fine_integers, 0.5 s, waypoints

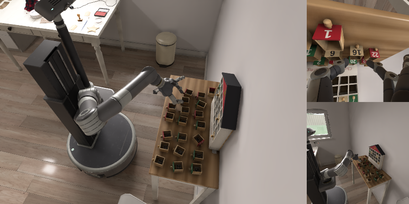R 611 150 69, 68 19 -71, -17 98 10, 51, tips 0 -38 176, 30 124 157, 0 36 178, -30 125 157. Base. Camera 627 -616 1050, -14 56 -81, 97 24 -1
61062,14957,6879,-1485,23590,2021,5056,0,-3828,17618,3034,12440,15707,0,3558,17815,-3034,12491,15677,0,0,0

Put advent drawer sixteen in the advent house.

61464,14871,3914,-1440,23764,2385,4501,0,-3328,17618,3034,12447,15699,0,3158,17815,-3034,12523,15695,1,0,0
